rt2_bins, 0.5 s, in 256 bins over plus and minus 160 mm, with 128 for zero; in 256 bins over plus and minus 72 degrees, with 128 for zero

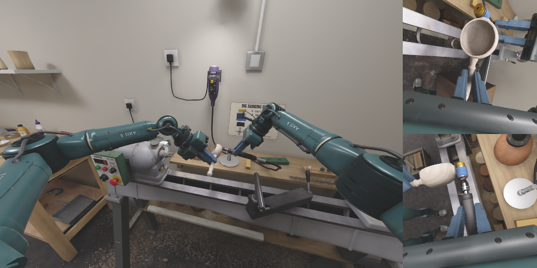R 627 39 194, -1 52 -85, 100 1 -1, 20. L 516 119 204, 26 -67 -69, -2 -72 69, 11. Base. Head 18 26. Camera 117 29 510, 86 28 -43, 31 -95 0

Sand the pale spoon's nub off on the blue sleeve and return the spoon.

0 128 128 128 128 128 128 255 128 127 132 128 133 130 255 128 128 128 128 128
